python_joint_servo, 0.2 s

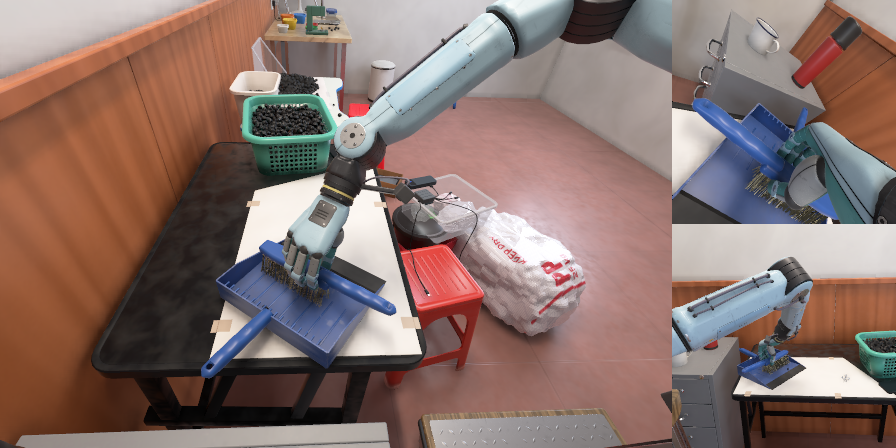R joints -35 71 46 84 -1 31 -92, 418 578 66, -4 9 -99, -82 56 8, 30, tips 16 21 124, 22 67 126, 4 67 125, -12 67 122, -27 63 109. Torso joints 571. Camera 42 580 497, 77 -6 -64, -5 -100 4
arm.servo_j([-0.612, 1.235, 0.800, 1.474, -0.023, 0.540, -1.613])
arm.gripper.move(0.030)
arm.move_thumb(0.016, 0.021, 0.124)
arm.move_index(0.022, 0.067, 0.126)
arm.move_middle(0.004, 0.067, 0.125)
arm.move_ring(-0.012, 0.067, 0.122)
arm.move_little(-0.027, 0.063, 0.109)
torso.move(0.571)

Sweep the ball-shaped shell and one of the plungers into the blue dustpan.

arm.servo_j([-0.499, 1.234, 0.866, 1.510, 0.008, 0.528, -1.639])
arm.gripper.move(0.016)
arm.move_thumb(0.015, 0.053, 0.113)
arm.move_index(0.020, 0.051, 0.121)
arm.move_middle(0.005, 0.057, 0.122)
arm.move_ring(-0.012, 0.062, 0.120)
arm.move_little(-0.027, 0.064, 0.109)
